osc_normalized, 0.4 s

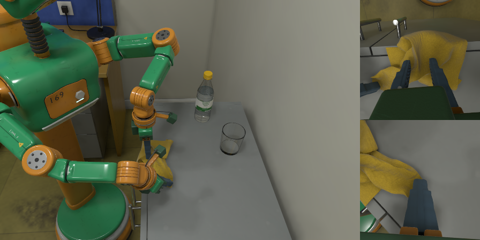R 455 88 17, 5 59 -80, 100 -8 0, 0. L 337 118 48, 2 3 -100, -73 68 1, 30. Camera 761 -264 738, -45 57 -69, 76 65 5

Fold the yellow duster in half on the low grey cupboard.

[0.000, 0.000, 0.000, 0.000, 0.000, 0.000, 1.00, -0.055, 0.299, 0.064, -0.035, 0.025, -0.045, 0.53]
